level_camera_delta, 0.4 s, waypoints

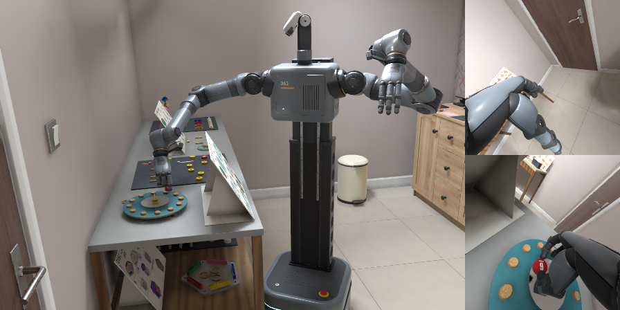R -308 653 1644, 0 100 0, 14 0 -99, 13, tips 17 25 109, 26 64 110, 6 45 64, -13 42 57. L 482 284 1338, 0 100 0, 40 0 92, 96, tips 17 13 122, 29 -106 123, 6 -107 125, -18 -107 121. Base. Camera 736, -2 30 95, 100 5 0

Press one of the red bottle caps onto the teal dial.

R540526461500436500487t504520491i499481488m500500500r500500501 L500500499 B500500500
